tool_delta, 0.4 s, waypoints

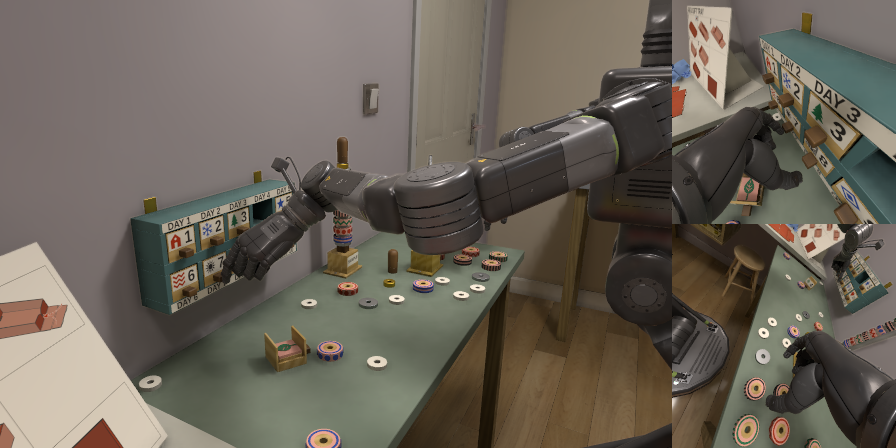R 411 367 1218, 0 100 0, -73 1 -69, 45, tips 15 6 124, 15 88 125, 6 44 74, -10 40 66, -21 39 59. L -173 346 848, -39 85 35, 66 -1 75, 45, tips 16 -6 124, 14 -87 125, 7 -44 74, -10 -40 66, -21 -39 59. Base. Camera 499, 0 29 96, 100 1 0

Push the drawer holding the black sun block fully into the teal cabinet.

R500500500500500500501t500500500i500500500m500500500r500500500l500500500 L468496490508500490500t500500500i501499500m500500500r500500499l500500500 B500500500
